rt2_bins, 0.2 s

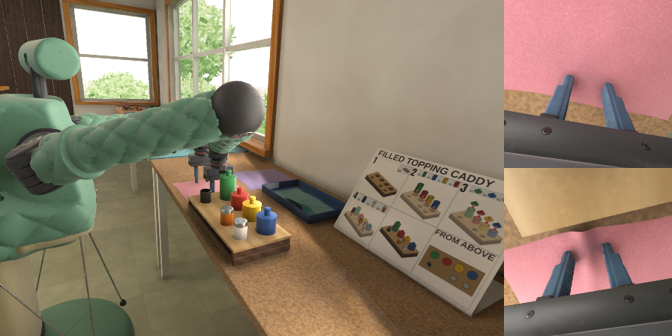R 610 -124 793, 0 -1 -100, -100 -2 0, 37. L 606 76 793, 0 0 -100, -100 -1 0, 38. Base. Camera 216 -1124 1235, 46 84 -29, 89 -46 5

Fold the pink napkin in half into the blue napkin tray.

0 128 128 128 128 128 128 178 128 127 127 129 128 128 179 128 128 128
